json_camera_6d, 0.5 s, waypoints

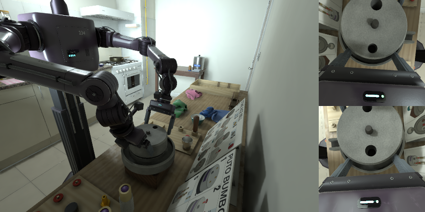R -82 153 548, 22 64 74, 86 22 -45, 110. L -11 101 660, -23 97 3, -87 -22 44, 110. Base. Camera 537, 1 -91 -42
{"right": {"position": [-0.082, 0.153, 0.548], "rotation": [0.453, -0.734, 0.505, 0.864, 0.224, -0.450], "gripper": 0.110}, "left": {"position": [-0.011, 0.101, 0.660], "rotation": [-0.435, -0.076, -0.897, -0.869, -0.225, 0.440], "gripper": 0.110}, "base": [0.000, 0.000, 0.000]}

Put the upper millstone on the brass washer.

{"right": {"position": [-0.074, 0.148, 0.563], "rotation": [0.440, -0.762, 0.476, 0.866, 0.219, -0.450], "gripper": 0.110}, "left": {"position": [-0.021, 0.108, 0.648], "rotation": [-0.426, -0.131, -0.895, -0.870, -0.210, 0.445], "gripper": 0.109}, "base": [0.000, -0.001, -0.001]}
